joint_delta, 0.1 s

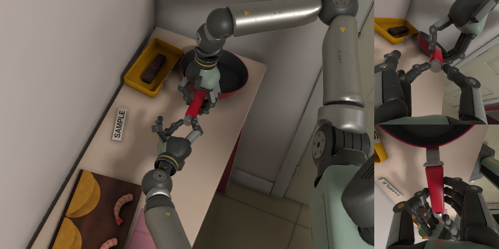R joints 12 111 -17 111 -70 27 -50, 391 -497 982, 7 21 -97, -95 32 0, 24, tips 0 -22 145, 23 20 146, 0 21 146, -23 21 146. L joints 88 -16 -121 65 19 25 -141, 417 -420 992, -31 -93 -22, -83 14 54, 25, tips 0 21 144, 23 -78 145, 0 -21 146, -23 -78 145. Torso joints 694. Base. Camera 487 479 2426, -4 -53 -85, -100 -3 7

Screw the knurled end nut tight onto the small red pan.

R500501501500500501500485t500524490i500485494m500485494r500485494 L478515546507443508621502t500502500i500500500m500499499r500500500 B500500500
